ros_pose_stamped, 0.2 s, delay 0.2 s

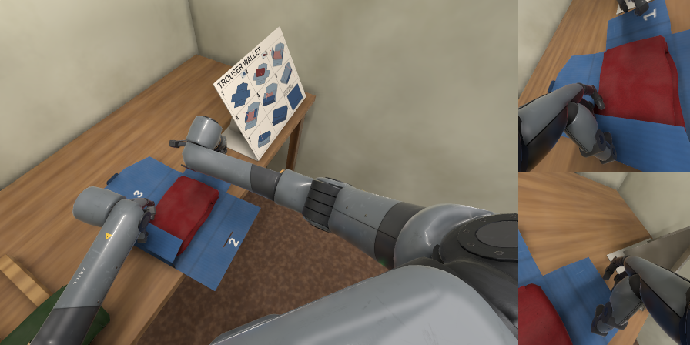R 651 -59 43, -15 6 -99, 91 -37 -16, 31, tips 17 15 108, 27 81 109, 6 44 75, -13 40 66. L 493 175 30, -28 3 -96, -95 11 28, 29, tips 17 -15 108, 27 -76 109, 6 -44 75, -13 -41 67. Base. Camera 117 -26 689, 56 -20 -81, -34 -94 0
right_pose: {position: {x: 0.6512, y: -0.0591, z: 0.0426}, orientation: {x: -0.827, y: -0.556, z: 0.045, w: 0.067}}
right_gripper: {position: 0.0306}
right_thumb: {thumb_x: 0.0168, thumb_y: 0.0153, thumb_z: 0.1078}
right_index: {index_x: 0.0271, index_y: 0.0808, index_z: 0.1089}
right_middle: {middle_x: 0.0056, middle_y: 0.0440, middle_z: 0.0751}
right_ring: {ring_x: -0.0131, ring_y: 0.0403, ring_z: 0.0664}
left_pose: {position: {x: 0.4928, y: 0.1754, z: 0.0297}, orientation: {x: 0.659, y: -0.739, z: -0.105, w: 0.095}}
left_gripper: {position: 0.0286}
left_thumb: {thumb_x: 0.0169, thumb_y: -0.0151, thumb_z: 0.1077}
left_index: {index_x: 0.0267, index_y: -0.0764, index_z: 0.1088}
left_middle: {middle_x: 0.0056, middle_y: -0.0441, middle_z: 0.0753}
left_ring: {ring_x: -0.0131, ring_y: -0.0407, ring_z: 0.0671}
base: {forward: 0.0000, left: 0.0000, turn_left: 0.000}

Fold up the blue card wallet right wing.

right_pose: {position: {x: 0.6322, y: -0.0354, z: 0.0598}, orientation: {x: -0.824, y: -0.560, z: 0.048, w: 0.071}}
right_gripper: {position: 0.0270}
right_thumb: {thumb_x: 0.0169, thumb_y: 0.0153, thumb_z: 0.1078}
right_index: {index_x: 0.0260, index_y: 0.0724, index_z: 0.1077}
right_middle: {middle_x: 0.0056, middle_y: 0.0443, middle_z: 0.0747}
right_ring: {ring_x: -0.0131, ring_y: 0.0402, ring_z: 0.0659}
left_pose: {position: {x: 0.4910, y: 0.1771, z: 0.0217}, orientation: {x: 0.659, y: -0.737, z: -0.114, w: 0.101}}
left_gripper: {position: 0.0347}
left_thumb: {thumb_x: 0.0169, thumb_y: -0.0151, thumb_z: 0.1087}
left_index: {index_x: 0.0277, index_y: -0.0883, index_z: 0.1118}
left_middle: {middle_x: 0.0056, middle_y: -0.0441, middle_z: 0.0754}
left_ring: {ring_x: -0.0131, ring_y: -0.0407, ring_z: 0.0675}
base: {forward: 0.0000, left: 0.0000, turn_left: 0.001}
